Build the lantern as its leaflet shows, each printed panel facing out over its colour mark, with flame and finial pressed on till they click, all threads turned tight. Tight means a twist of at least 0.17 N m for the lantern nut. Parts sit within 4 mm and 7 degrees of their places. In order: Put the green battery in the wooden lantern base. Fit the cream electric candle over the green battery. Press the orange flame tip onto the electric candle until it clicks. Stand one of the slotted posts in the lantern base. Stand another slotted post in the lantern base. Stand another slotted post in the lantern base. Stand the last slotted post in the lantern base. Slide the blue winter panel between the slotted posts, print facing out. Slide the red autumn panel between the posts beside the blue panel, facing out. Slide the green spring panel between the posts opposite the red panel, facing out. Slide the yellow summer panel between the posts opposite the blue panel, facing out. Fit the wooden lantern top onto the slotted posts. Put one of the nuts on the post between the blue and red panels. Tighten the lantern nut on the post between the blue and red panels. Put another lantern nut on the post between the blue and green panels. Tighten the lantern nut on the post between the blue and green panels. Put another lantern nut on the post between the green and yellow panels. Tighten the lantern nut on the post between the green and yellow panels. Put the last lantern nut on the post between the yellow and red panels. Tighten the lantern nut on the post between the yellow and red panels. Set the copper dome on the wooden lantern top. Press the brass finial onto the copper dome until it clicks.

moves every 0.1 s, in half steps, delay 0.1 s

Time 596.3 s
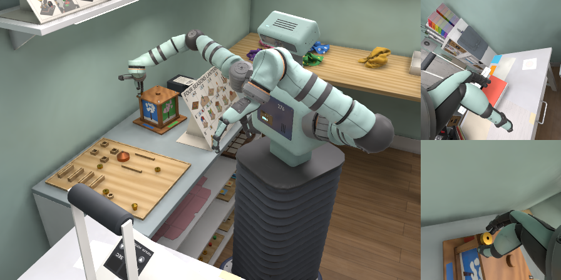C532 R414712687500600501486499599034t513516605i520563605m506563605e486638670 L511627452500600500584500555080t513510603i518411604m503410605e594619448

R503496500499400502500
R503496500499400502500e553490527
R504496501497406500500
R504496501497412500500t500502500i500499500
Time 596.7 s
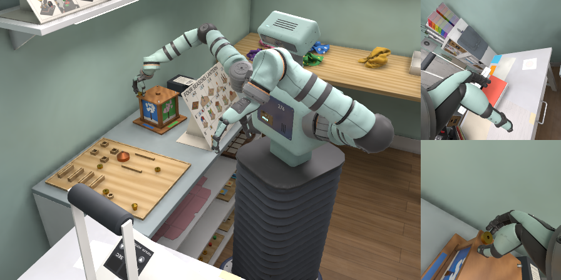C532 R414712687501600501422500562034t513516605i520563605m506563605e499634677 L511627452500600500584500555080t513510603i518411604m503410605e594619448

R503494503499438502500t500506500i500495500m500495500
R502492504500474503500
R502494501t500506500i500494500
R501496498499500502500t500505500i500494500m500495500
